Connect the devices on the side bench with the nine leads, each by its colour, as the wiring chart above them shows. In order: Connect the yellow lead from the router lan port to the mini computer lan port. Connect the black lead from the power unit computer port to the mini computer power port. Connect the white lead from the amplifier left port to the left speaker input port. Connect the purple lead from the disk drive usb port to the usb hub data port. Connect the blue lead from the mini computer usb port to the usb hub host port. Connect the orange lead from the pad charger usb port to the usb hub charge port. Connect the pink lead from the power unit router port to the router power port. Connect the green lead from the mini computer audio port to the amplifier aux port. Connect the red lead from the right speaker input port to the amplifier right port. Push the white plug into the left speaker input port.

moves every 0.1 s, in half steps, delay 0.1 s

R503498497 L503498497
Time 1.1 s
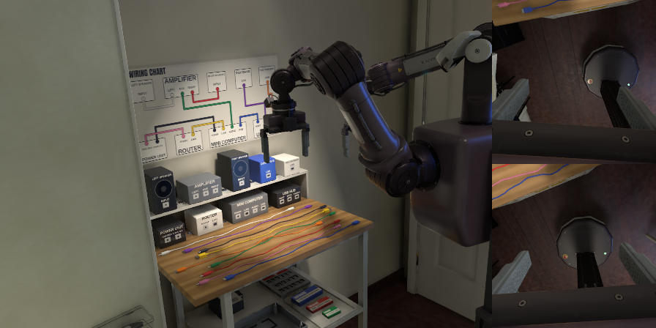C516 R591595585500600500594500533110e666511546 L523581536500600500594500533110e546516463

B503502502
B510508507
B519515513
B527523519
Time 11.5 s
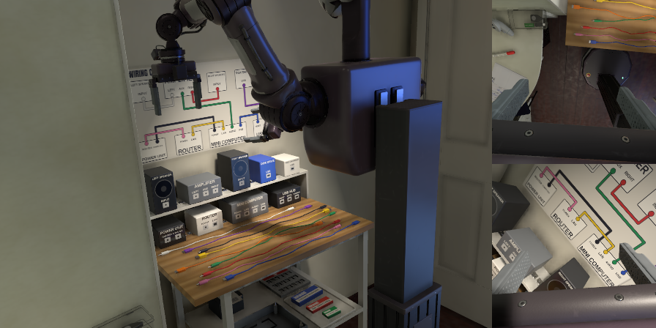C516 R499573621419519556530431566110e621591615 L451541533500600500583500556110e492476468

R577620554437546504500e532536449
R579618543443546503500
R580612532450544503500
R581606523455544503500
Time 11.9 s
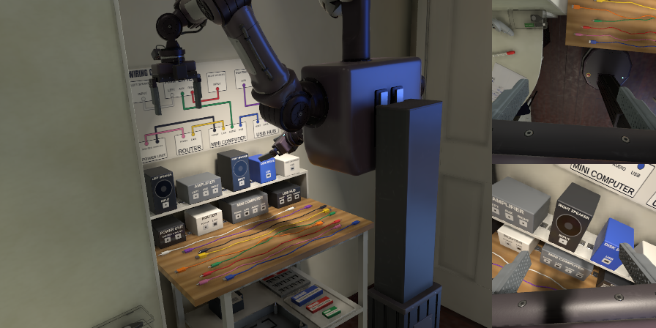C516 R516600632440546565557468576110e629599603 L451541533500600500583500556110e492476468

R582600514458542501500
R580592506464540500500
R577582501469538499500e526508472
R574574497472534498500e523504472
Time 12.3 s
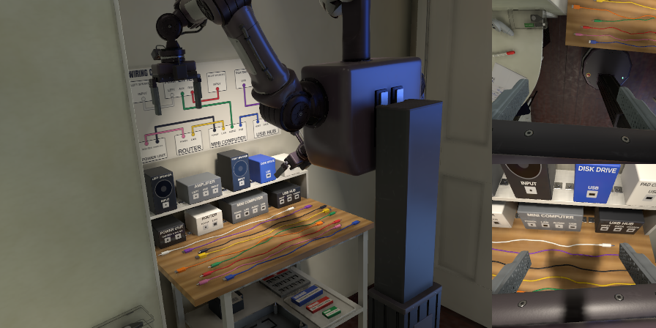C516 R533622635460566563579490560110e637603593 L451541533500600500583500556110e492476468

R568566492475532498500e522504471
R559556491479528498500e517504475
R554548491484524499500
R547540491487520498500
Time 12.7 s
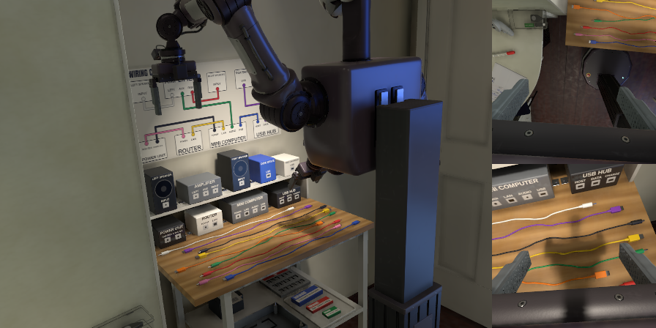C516 R547637634475577558591498542110e642603586 L451541533500600500583500556110e492476469

R538530489489518498500
R530522491492514497500
R521514497494508498500
R511508498
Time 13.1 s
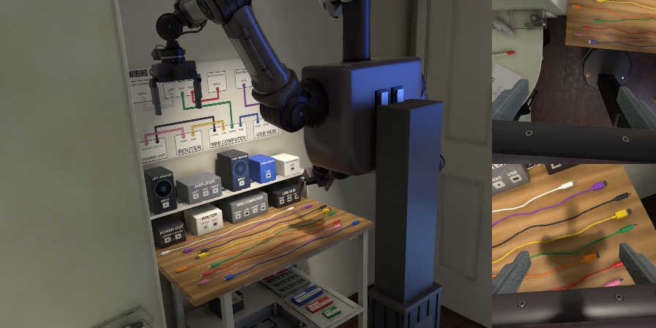C516 R554643632482582555595500531110e645604584 L452541533500600500583500556110e492476469

R505502496500502500500
hold
hold
hold
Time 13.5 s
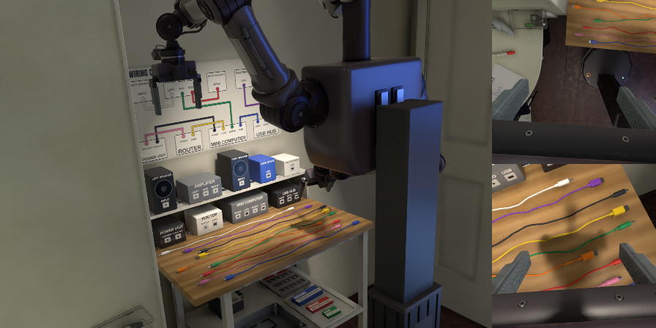C516 R556644632484582554596500529110e645604583 L451541533500600500583500556110e492476469

hold
hold
R504498498
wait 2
R502500501500502500486 L503506499502502501493
R497512519500516500500 L500540507508506506500e484522473
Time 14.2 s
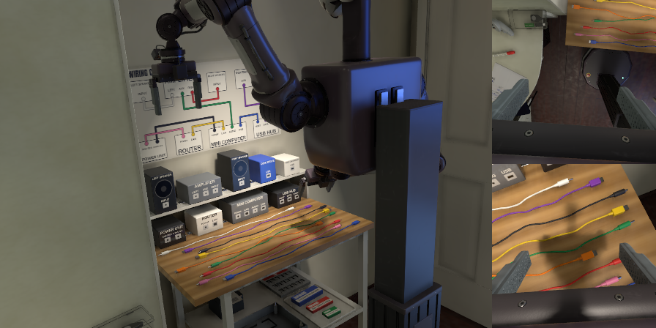C516 R556644632484582554596500529110e645604583 L451541533500600500583500556110e492476469

R492524540502530501471 L498578518515512510486e472542452
R488528550502534501500e442502543 L498596525521514512500e458560448
R488530547500536500474e447498544 L498596525521514512479
R489530548502536501500e444496537 L499594523521516512500
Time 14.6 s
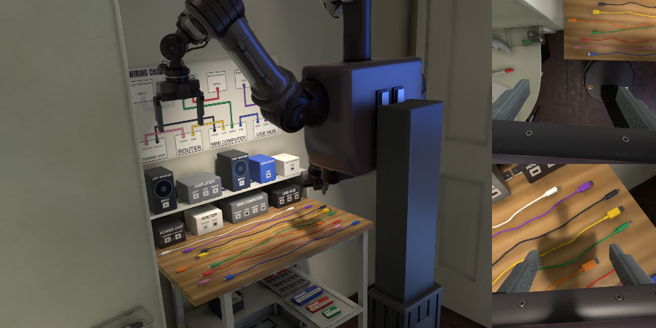C516 R554648640494582557599500511081e636604591 L451556537494599510587500550100e486485460

R492530548503534499486e445500525 L502592526522516510493
R493528546502534501500e440502515 L504592527522514510500
R492528548502536501485 L502592526521512509492
R492530548502536501500 L501590527519506508500
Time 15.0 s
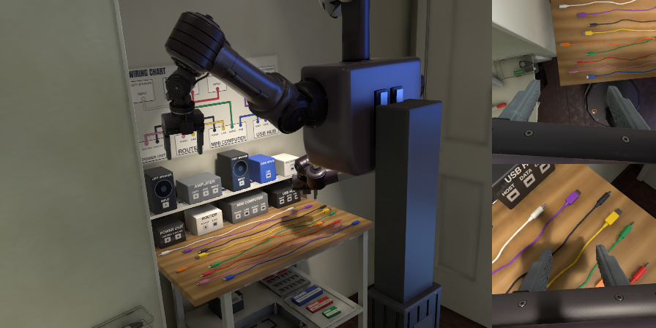C516 R551656651510581558599500483053e624604597 L450577543489596527592500539082e477500452

R491528547502536501489 L499590531518498509492
R495528547503534499500 L496590531514488507500
R502528547501534498497 L495588533511482505492
R513526545500536500500 L494582534508474506500
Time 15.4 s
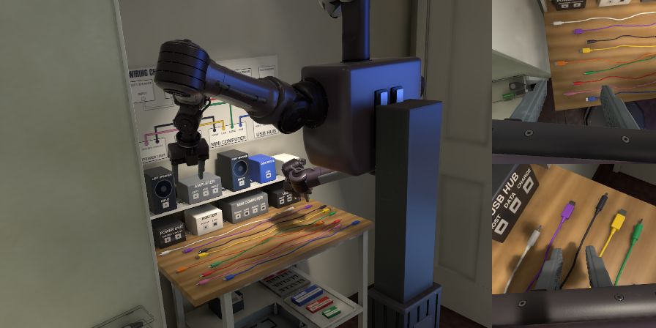C516 R549663662526580554590500456028e607604596 L449598550483591539591500540066e469511453

R520524545502536501500 L495576533505468503493
R528524545503534499500 L494570530503466502500
R531520540503532499500 L493568529502466504493
R522512522500520500500 L493568529502466504500
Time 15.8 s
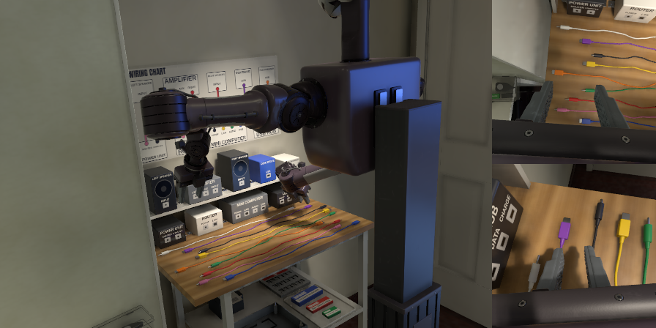C516 R553669673541580545574500433025e592600597 L447616558473588538580499560051e458536459

L494568527502466504493
L496566528502466504500
L496566528502466504494
L494566530502466504500
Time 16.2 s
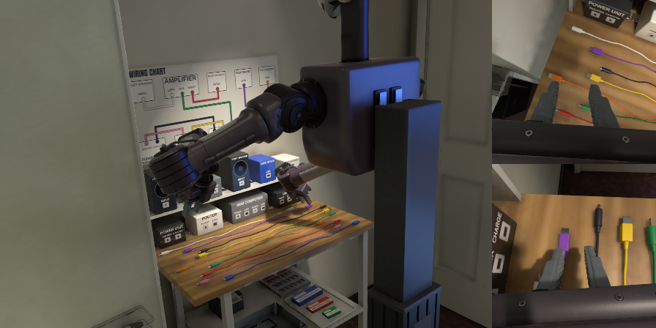C516 R555671675544580541568500427025e588598598 L445631565462587531562499578037e458565469

R503498499 L494564530499466504496
L490558529499468504500
L488554528502468504500
L487546527502466504500
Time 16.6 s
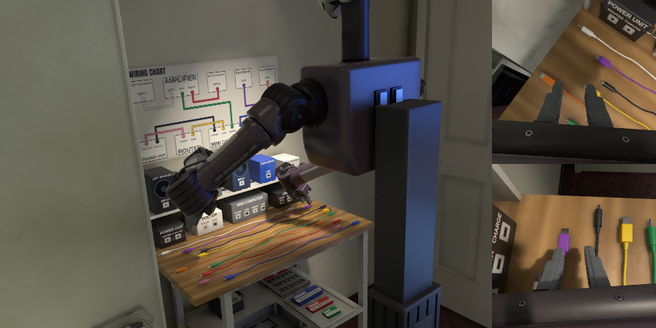C516 R555671675544580541568500427025e588598598 L443646572453586520540500592027e463582480

L484540528501466506500
L480536530501468506500
L478534529501468506500
L479534527501466506500
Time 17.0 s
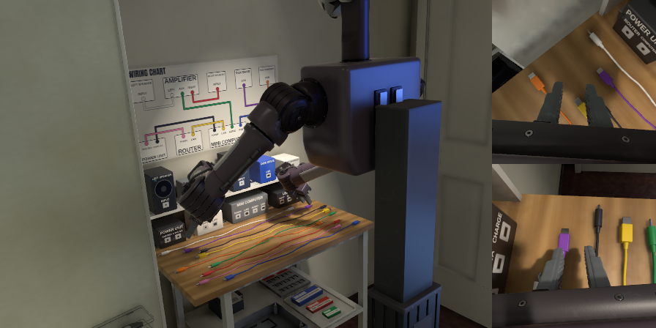C516 R555670675544580541568500427025e588598598 L439656579446584508515500599027e468590492

L481532528501466506500
L487528530501468506500
L496526531499468504500
L507524533501468503500
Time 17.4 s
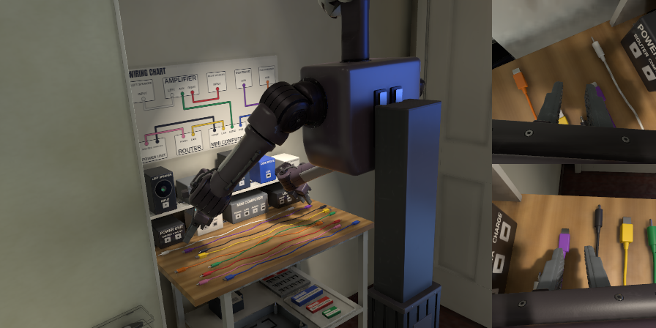C516 R555671676544580541568500427025e588598598 L434663585443582494489500599027e472593506

L517520536502468504500
L523520537499466504500
L523518534499470504500
L516508520499482504500
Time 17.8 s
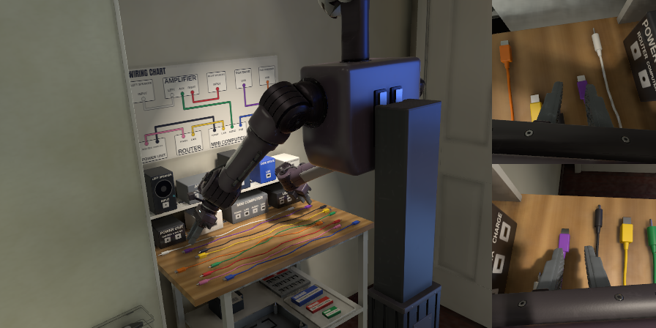C516 R555671675544580541568500427025e588598598 L437669594445580478464501593027e479594523

L507500504
hold
hold
hold
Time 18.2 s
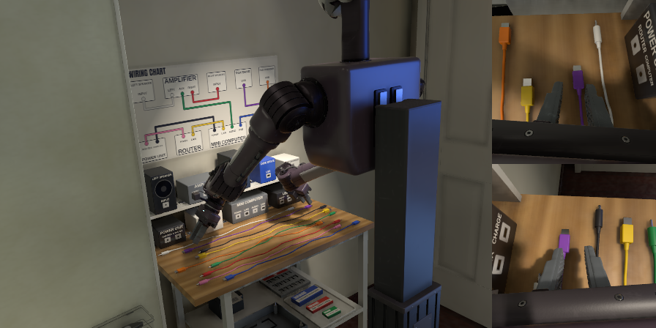C516 R555671676544580541568500427025e588598598 L439671597445579473456500590027e481593530

hold
L502496497
hold
hold
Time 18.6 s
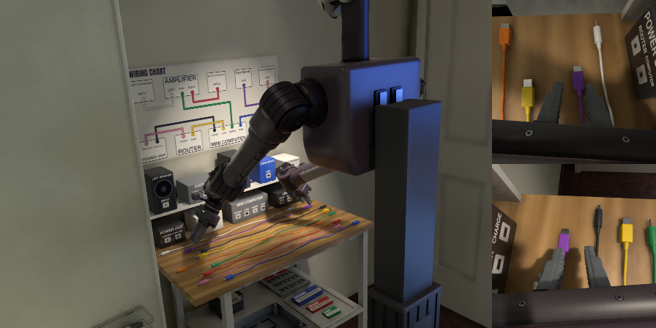C516 R555671676544580541568500427025e588598598 L439670596445579473457500590027e481593529

hold
R507504512 L491506496
R511512527 L481514497501498498500
R511514531502498501500 L478518500
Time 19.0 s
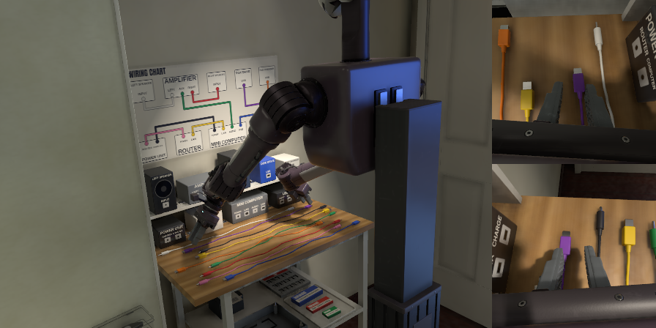C516 R556672678545579541568500427025e587597598 L437672596445579473456500590027e481593529

R508514527 L484518499
R507516514500498500500 L492516497
R505516503 L499514497
R504514498 L502510497
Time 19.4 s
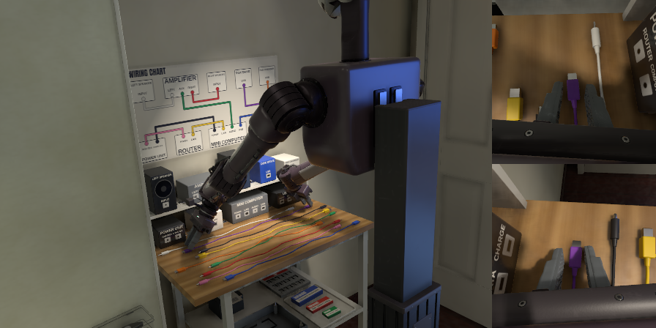C516 R557676683544579542569500427025e584594600 L433676596446580473456500590027e481591533

R502508497 L502506497
hold
L504500498
hold
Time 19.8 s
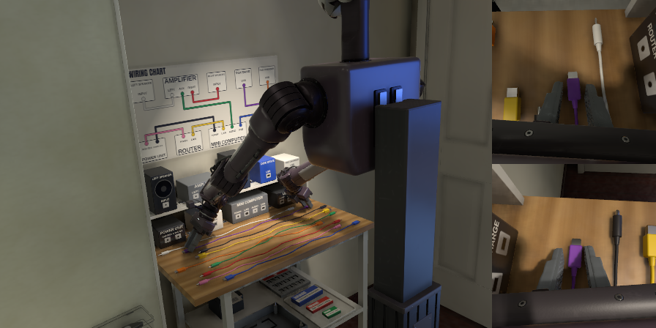C516 R557678683544579542569500427025e582593601 L433678596446580473456500590027e482591534

R505496496500500500475 L502496497500500500473
L502496497
hold
hold
hold
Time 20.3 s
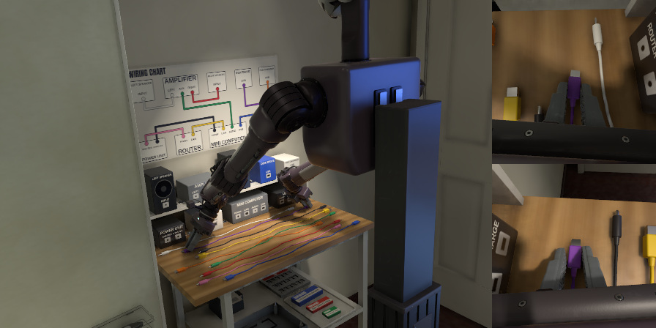C516 R557678683544579542569500427015e582593601 L434678596446580473456500590015e482591534

hold
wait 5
R503494495
hold
hold
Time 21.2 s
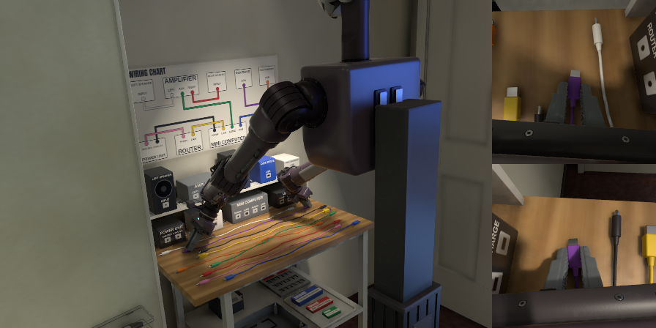C516 R557678683544579542569500427015e582593601 L434678596446580473456500590015e482591534

hold
R494484491 L494484491e493492503
R483472479500502500500 L485472483500498500500
R468478464 L471480471
R457490457500504500500 L462494460500496500500
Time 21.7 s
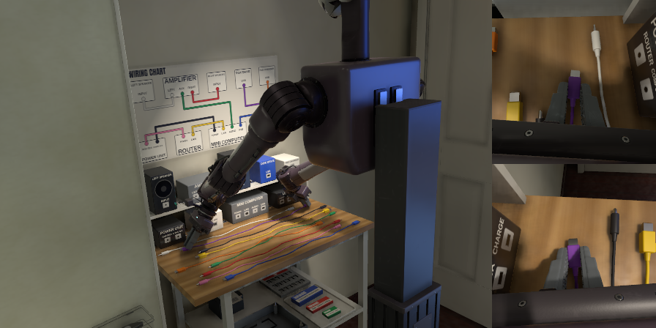C516 R555675681544580541568500427015e583594600 L432675595446580473455500590015e480590532

R453494454501506498500 L456498458
R453496454500506500500e455476489 L455498460500498500500
R455498456e465480488 L460500463500498500500
R462502460500504500500e469480492 L466504468500498500500
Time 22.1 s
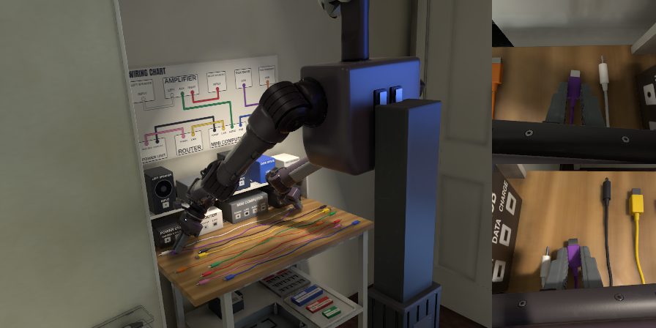C516 R544674671546579540566500425015e574590597 L422675586447580472453500589015e476591526

R478510476e477480499 L481510478
R498518489 L497516493
R503512495 L504510501
hold
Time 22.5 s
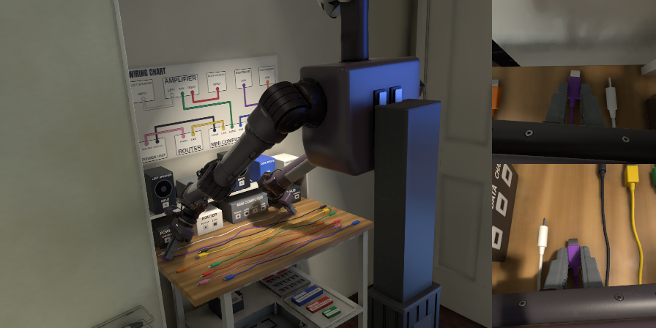C516 R538677666547579539564500423015e569587595 L417678582447580471453500588015e475590525

hold
hold
hold
R507496497
R507496497500500500510 L504498498500500500510
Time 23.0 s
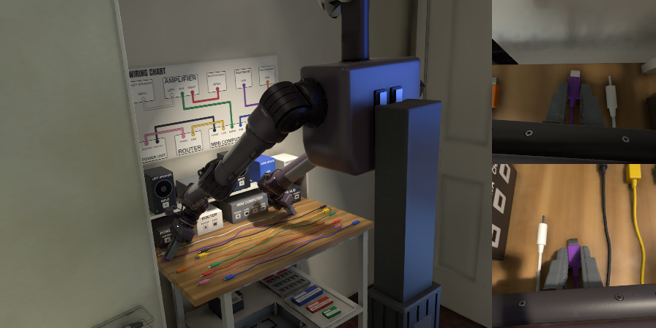C516 R538678666547579539564500423015e569587595 L417678582447580471453500588015e475590525

hold
hold
hold
hold
hold
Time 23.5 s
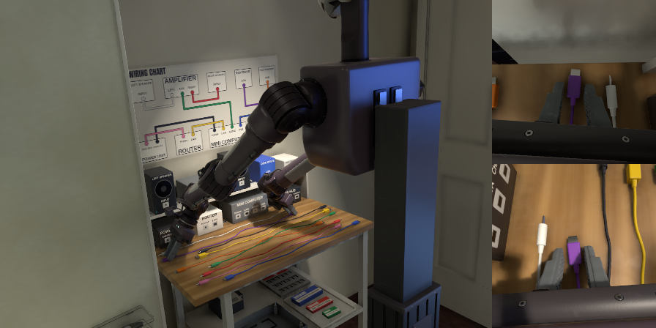C516 R538678666547579539564500423025e569587595 L417678582447580471453500588025e475590525

R507482497e515512503 L504482498
R507456497e540530505 L505458496
R522444488e556540506 L521446490500498500500
R548446472499498502500e567542504 L547450476501494498500
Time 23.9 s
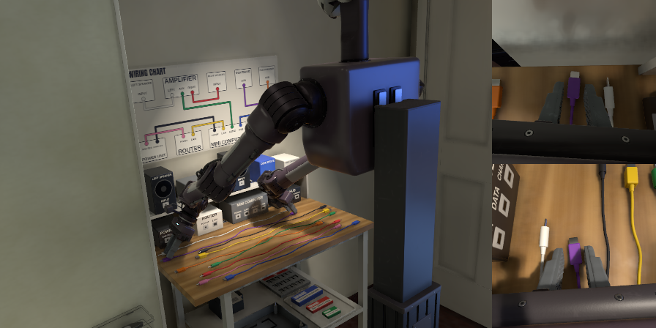C516 R538674666547579539564500423025e574591596 L417674582447580471453500588025e474590523

R568458463499498502500e582536514 L568458473501492498497
R583474466499498502500e605526529 L587472486501492498500
R595490477498498503500e618518533 L598490505502492497500
R593506497496498502500e600514512 L590506519499492497500
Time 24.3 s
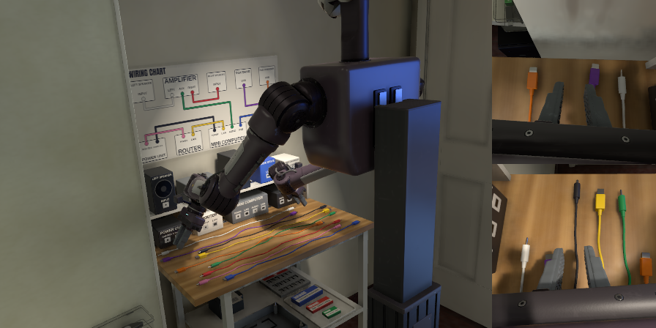C516 R550665659544581540566501425025e595599600 L430665578449581470449499586025e478597512

R580518513497498501500 L578518528499494497500
R564524523497498501500 L563526532501494498500
R547524524 L547526527501494498500
R526512512 L524512514
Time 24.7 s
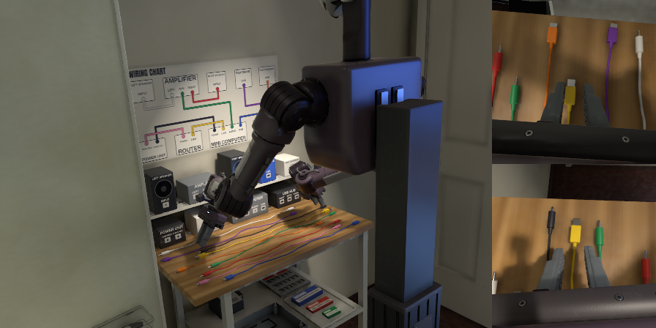C516 R568669661542583538567500426025e612603599 L448669584452582468444500583022e485601517

hold
L501498496
hold
hold
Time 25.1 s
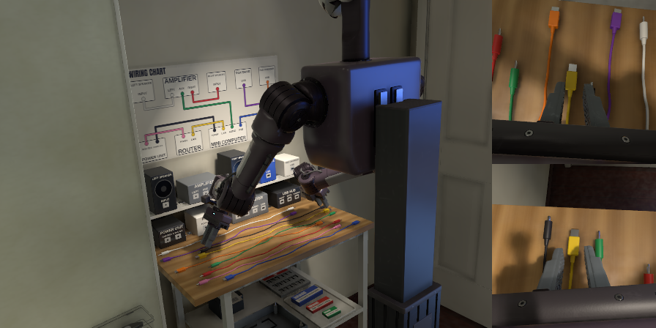C516 R571670663542582538568500426025e613604597 L451670586453582468443500582022e486601519

hold
R500500500
hold
hold
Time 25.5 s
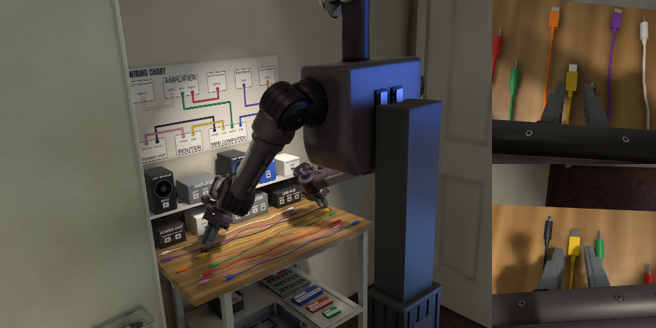C516 R571671664542582538567500426025e613604597 L451671586453582468443500582022e486601519

R510508507502514501500 L493512488501502498500
R519520515501526503500 L488524482501506498500
R516524513499522502500 L488528485
R510522507500514500500 L494524491
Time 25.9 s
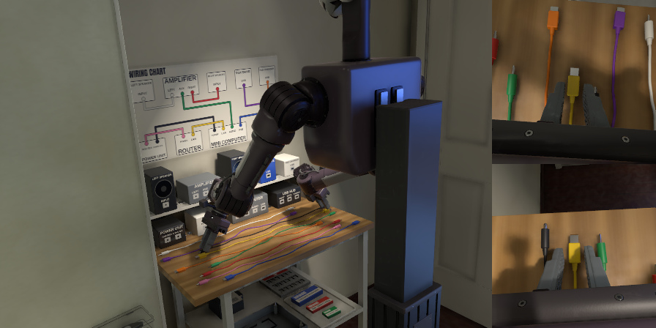C516 R573674666545583533558500418025e609605596 L449674584453583469445500584022e485601518

R506518502 L499518497
R504514498500502500500 L501510498502500501500
R502508497
L502500497
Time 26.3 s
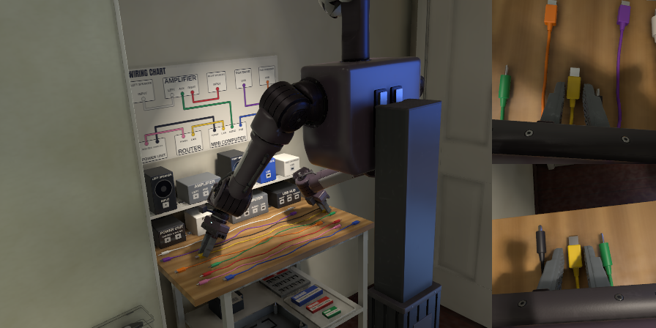C516 R574678667547583530554500416025e605605594 L448678583453583469446500584022e485600518

hold
R502498497500500500475 L501498498500500500478
hold
hold
hold
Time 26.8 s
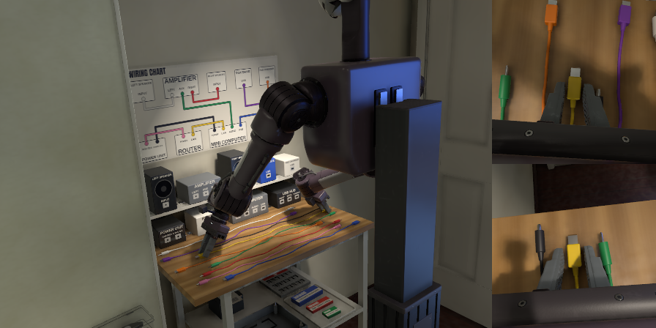C516 R574678666547583530554500416025e604605594 L448678583453583470445500584022e484600518

hold
hold
hold
hold
R488472492 L513474506500502500500
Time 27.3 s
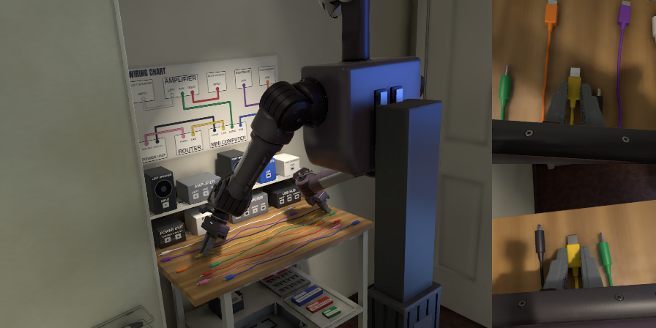C516 R574678666547583530554500416015e604605594 L448678583453583470446500584015e484600518

R474448485502496501500 L524452514500504500500
R462448482500484500500 L525456519500514500500
R457460481500474500500 L523470520500526500500
R453470481500468500500 L517480521500532500500
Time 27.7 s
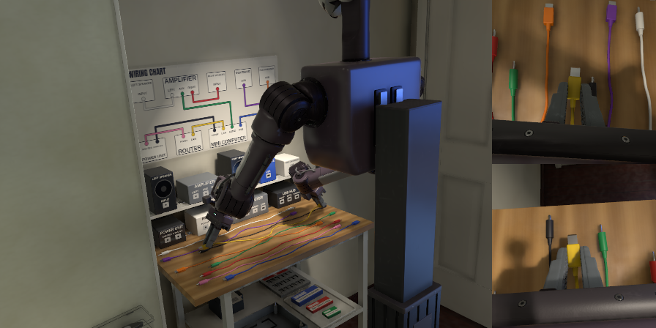C516 R567669663544583535561500421015e607603598 L453670587450583474453500588015e486601517

R451476479500466500500 L513486521500534500500
R451482479500466500500 L510490521500534500500
R451486479500466500500 L511490519500534500500
R451490479500466500500 L513490521500534500500
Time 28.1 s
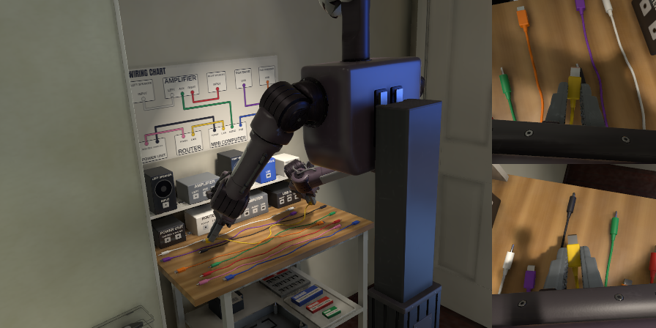C516 R556665659534583545580500440015e610603599 L455668592445583488477500597015e483600515

R452494478500464500500 L514490522500534500500
R451498477500464500500 L514488522500532500500
R448498477500466500500 L516488520500532500500
R448498477499466502500 L516492520500534500500e472476506
